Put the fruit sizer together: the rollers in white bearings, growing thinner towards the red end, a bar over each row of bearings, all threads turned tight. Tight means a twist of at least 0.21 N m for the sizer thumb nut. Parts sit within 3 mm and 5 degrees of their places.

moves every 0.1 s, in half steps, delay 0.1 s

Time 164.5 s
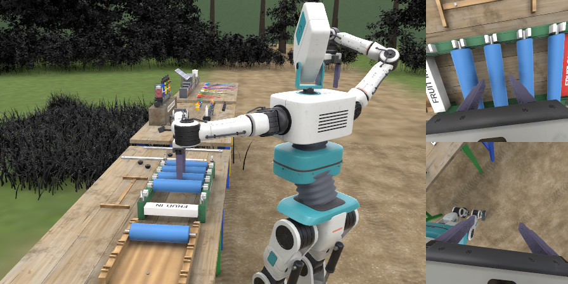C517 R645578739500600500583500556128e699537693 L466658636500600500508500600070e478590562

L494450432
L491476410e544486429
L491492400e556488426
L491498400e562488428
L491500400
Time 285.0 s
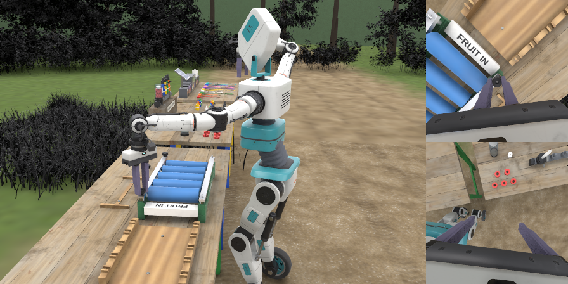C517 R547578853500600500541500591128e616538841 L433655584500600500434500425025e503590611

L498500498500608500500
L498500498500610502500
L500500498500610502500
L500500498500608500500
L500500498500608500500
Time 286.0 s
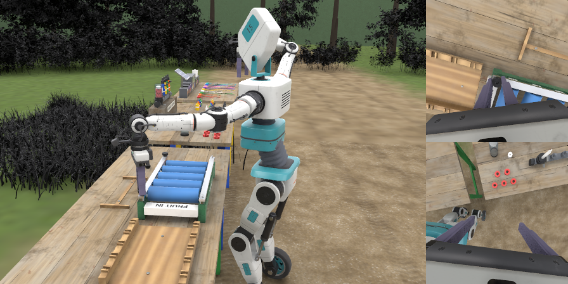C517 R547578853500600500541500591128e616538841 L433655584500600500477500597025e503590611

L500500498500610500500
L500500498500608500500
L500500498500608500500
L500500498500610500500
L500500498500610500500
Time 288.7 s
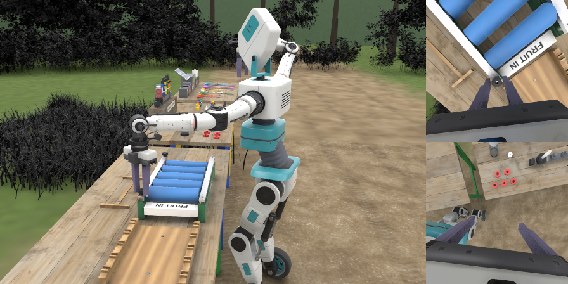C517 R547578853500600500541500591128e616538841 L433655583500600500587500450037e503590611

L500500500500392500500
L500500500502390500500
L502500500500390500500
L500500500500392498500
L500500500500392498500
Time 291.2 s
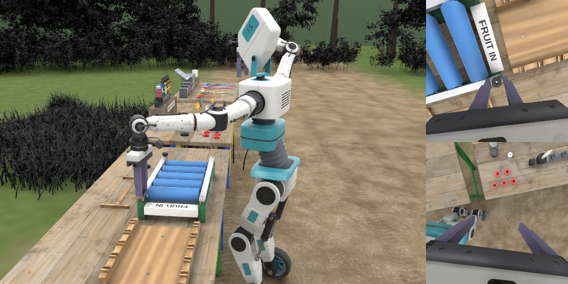C517 R547578853500600500541500591128e616538841 L433655583500600500483500402037e503590611

hold
L500500502500500500463
hold
hold
hold
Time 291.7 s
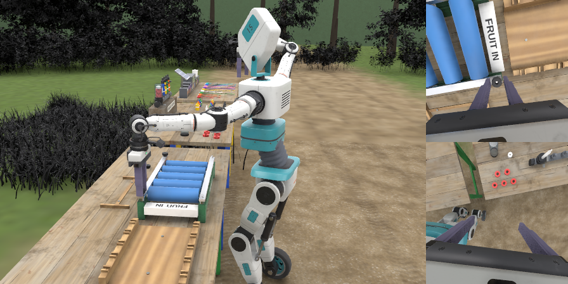C517 R547578853500600500541500591128e616538841 L433655583500600500488500401034e503590611

hold
hold
L500500498500506500500
L500500498500528500500
L500500498500554500500
L500500498500580500500
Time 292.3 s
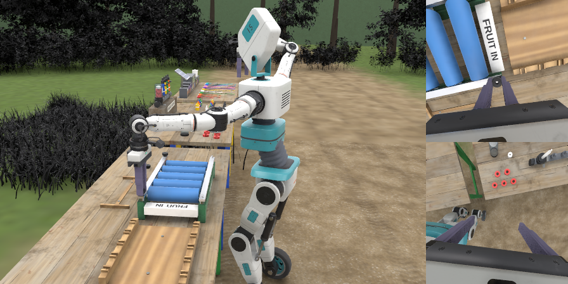C517 R547578853500600500541500591128e616538841 L433655584500600500479500402025e503590611

L500500498500600500500
L500500498500608500500
L500500498500610500500
L500500498500610500500
L500500498500610500500
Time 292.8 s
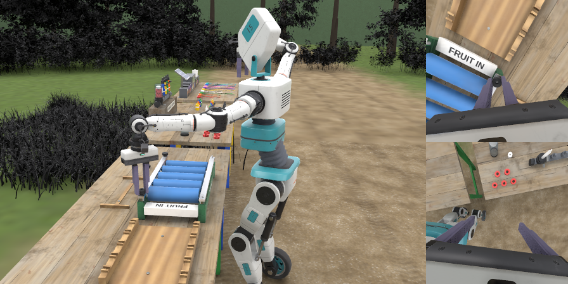C517 R547578853500600500541500591128e616538841 L433655584500600500410500457025e503590611

L500500498500610500500
L500500498500610500500
L500500498500610500500
L500500498500610500500
L500500498500610500500
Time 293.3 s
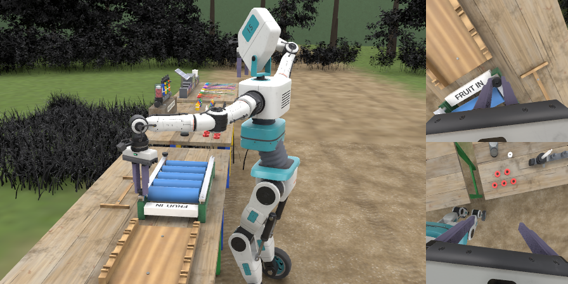C517 R547578853500600500541500591128e616538841 L433655584500600500417500556025e503590611

L500500498500612500500
L500500498500612500500
L500500498500610500500
L498500498500610500500
L498500498500610500500
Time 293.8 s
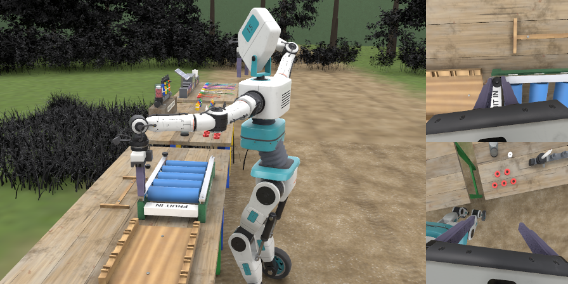C517 R547578853500600500541500591128e616538841 L433656584500600500507500600025e503590611

L500500498500610500500
L500500498500610500500
L500500498500610500500
L500500498500610500500
L500500498500610500500
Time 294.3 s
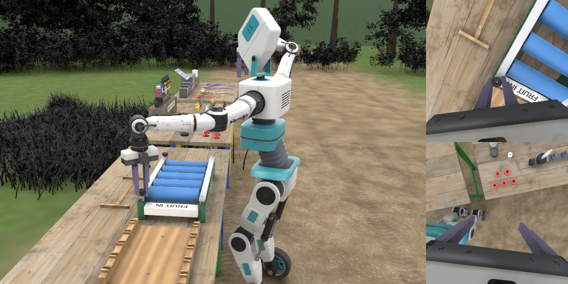C517 R547578853500600500541500591128e616538841 L433656584500600500585500553025e503590611

L500500498500610500500
L500500498500610500500
L500500498500608500500
L500500498500592500500
L500500498500568500500
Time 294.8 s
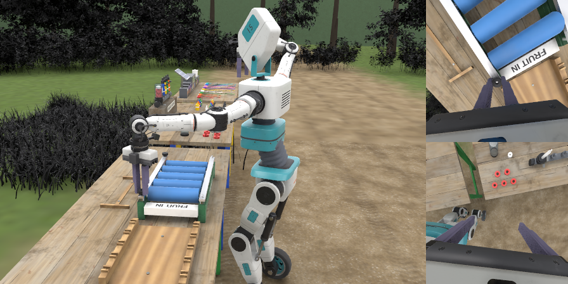C517 R547578853500600500541500591128e616538841 L433656584500600500584500445025e503590611

L500500498500538500500
hold
hold
L500500498500500500512
hold
hold
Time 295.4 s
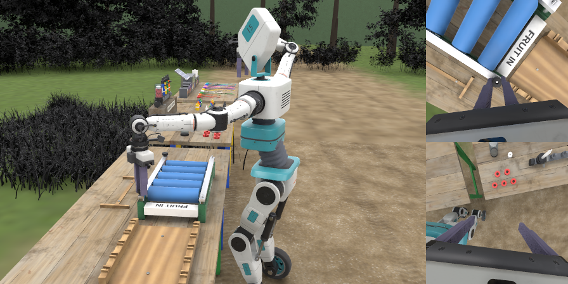C517 R547578853500600500541500591128e616538841 L433656584500600500562500421025e503590611

hold
hold
hold
L500500500500496500500
L500500500500474500500
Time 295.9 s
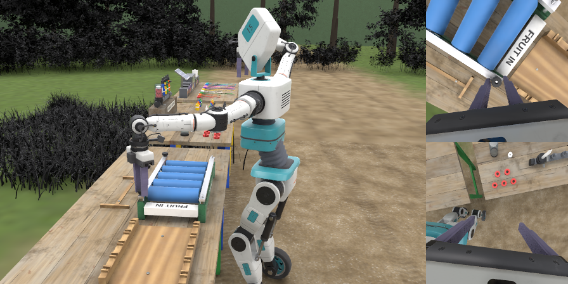C517 R547578853500600500541500591128e616538841 L433656583500600500562500422037e503590611

L500500500500448500500
L500500500500420500500
L500500502500400500500
L500500502500392500500
L500500500500392500500
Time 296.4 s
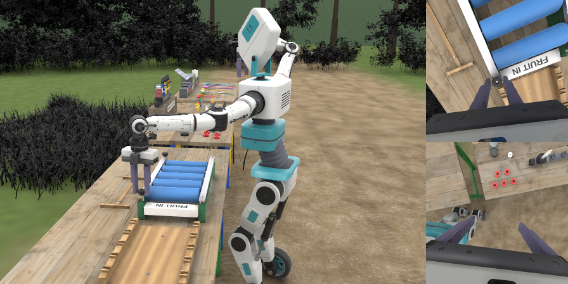C517 R547578853500600500541500591128e616538841 L433656583500600500598500479037e503590611

L500500500500392500500
L500500500500390500500
L500500500500390500500
L500500500500392500500
L500500500500392500500
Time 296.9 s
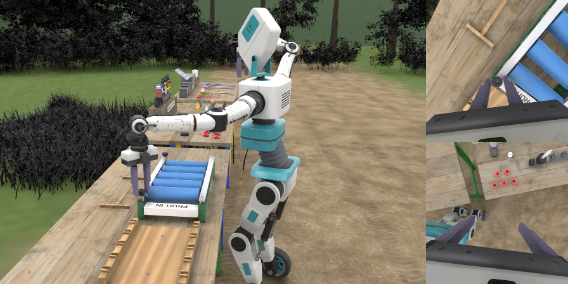C517 R547578853500600500541500591128e616538841 L433656583500600500567500574037e503590611

L500500500500392500500
L500500500500390500500
L500500500500390500500
L500500500500392500500
L500500500500392500500
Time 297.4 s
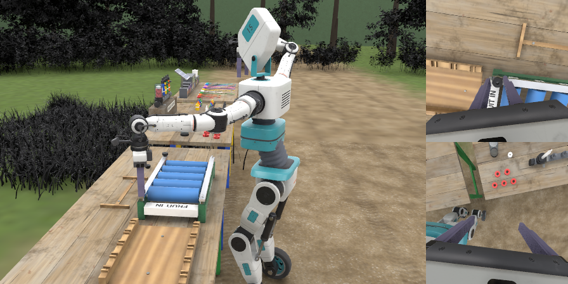C517 R547578853500600500541500591128e616538841 L433656583500600500470500595037e503591611

L502500502500390500500
L500500502500390500500
L500500500500392500500
L500502500500392500500
L500500498500392500500
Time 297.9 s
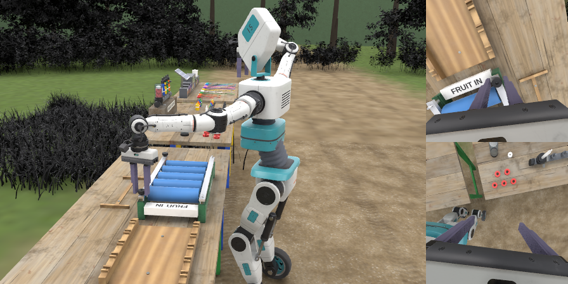C517 R547578853500600500541500591128e616538841 L433656583500600500403500522037e503591611

L500500500500390502500
L500500500500390502500
L500498500500392500500
L498500500500392500500
L500502500500394500500
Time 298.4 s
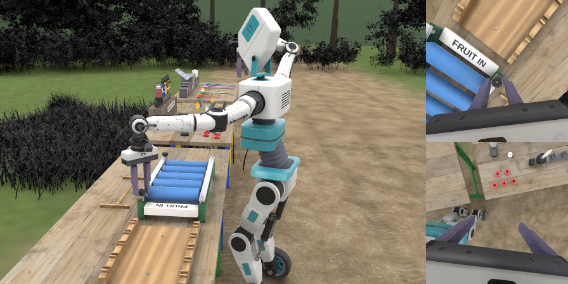C517 R547578853500600500541500591128e616538841 L433655583500600500432500427037e503591611

L500500500500410500500
L500498500500432500500
L500500500500464500500
L500500500500488500500
hold
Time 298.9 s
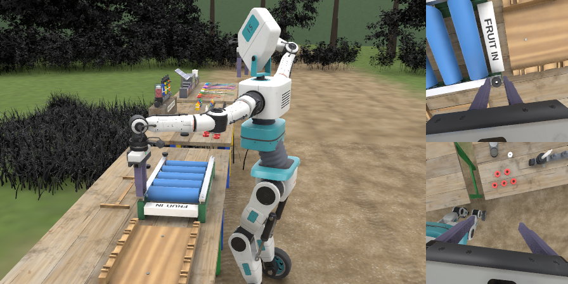C517 R547578853500600500541500591128e616538841 L433656583500600500488500401037e503591611

L500500500500502500463
hold
hold
hold
hold
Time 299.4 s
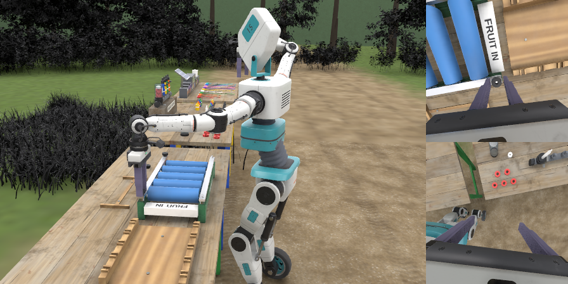C517 R547578853500600500541500591128e616538841 L433656583500600500487500401034e503591611

hold
hold
hold
L500500498500524500500
L500500498500550500500
L500500498500574500500
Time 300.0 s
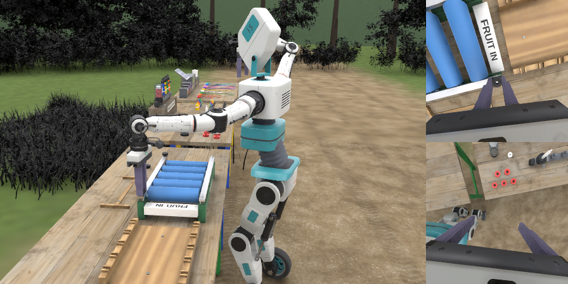C517 R547578853500600500541500591128e616538841 L433656584500600500475500403025e503591611

L500500498500586500500
L500500498500570502500
L500500498500548502500
L500500498500536500500
L498500498500534500500
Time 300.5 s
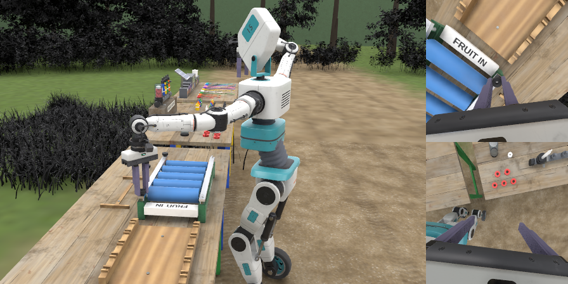C517 R546578853500600500541500591128e616538841 L433656584500600500424500434025e503590611

L500500498500534500500
L500500498500534500500
L500500498500534500500
L500500498500534500500
L500500498500534500500
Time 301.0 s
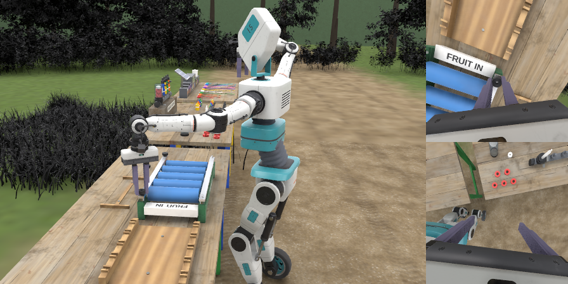C517 R547578853500600500541500591128e616538841 L433656584500600500408500461025e503591611

L500500498500532500500
L500500498500532500500
L500500498500538500500
L500500498500562500500
L500500498500582500500
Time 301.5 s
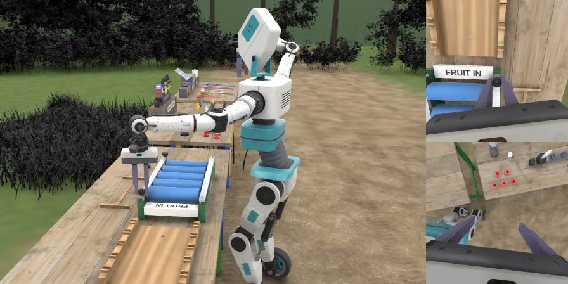C517 R547578853500600500541500591128e616538841 L433656584500600500400500496025e503591611

L500500498500570500500
L500500498500548500500
L500500498500536500500
L500500498500534500500
L500500498500534500500
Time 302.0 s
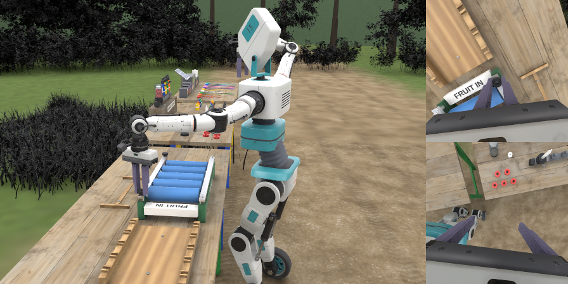C517 R547578853500600500541500591128e616538841 L433656584500600500410500544025e503591611

L500500498500538500500
L500500498500562500500
L500500498500584500500
L500500498500580500500
L498500498500562500500
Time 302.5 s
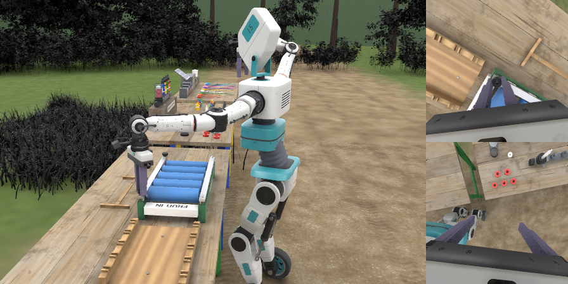C517 R547578853500600500541500591128e616538841 L433656584500600500450500587025e503591611

L498500498500540500500
L500500498500522500500
L500500498500514500500
L500500498500512500500
L500500498500512500500
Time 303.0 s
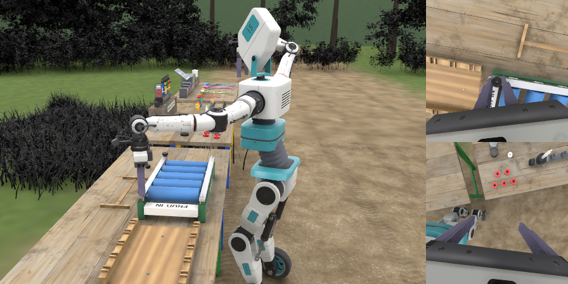C517 R547578853500600500541500591128e616538841 L433656584500600500477500597025e503591611

L498500498500514500500
L498500498500524500500
L498500498500530500500
L500500498500526500500
L500500498500518500500
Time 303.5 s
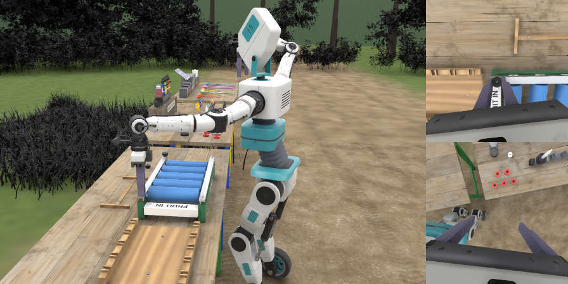C517 R547578853500600500541500591128e616538841 L433656584500600500497500600025e503591611

L500500498500512500500
L498500498500512500500
L498500498500514500500
L498500498500514502500
L500500498500522502500
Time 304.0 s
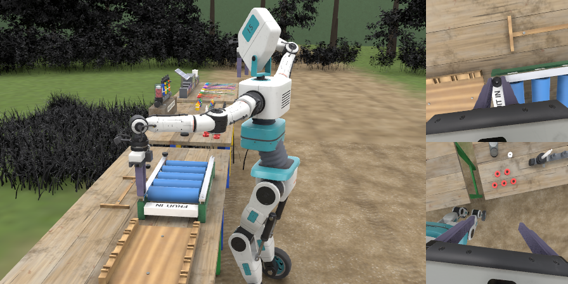C517 R547578853500600500541500591128e616538841 L433656584500600500510500600025e503591611

L498500498500532500500
L498500498500536500500
L498500498500536500500
L500500498500538500500
L500500498500536502500
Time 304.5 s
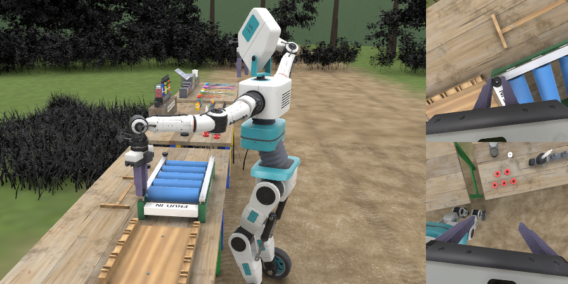C517 R547578853500600500541500591128e616538841 L433656584500600500539500592025e503591611

L500500498500528500500
L500500500500496500500
hold
hold
hold
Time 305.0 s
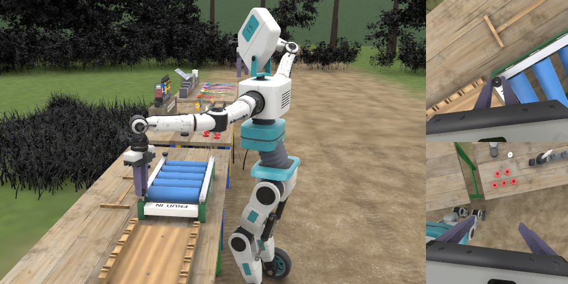C517 R547578853500600500541500591128e616538841 L433656584500600500547500588025e503590611

hold
L500500500500510500500
L500500500500520500500
L500500500500516500500
L500500500500508500500
hold
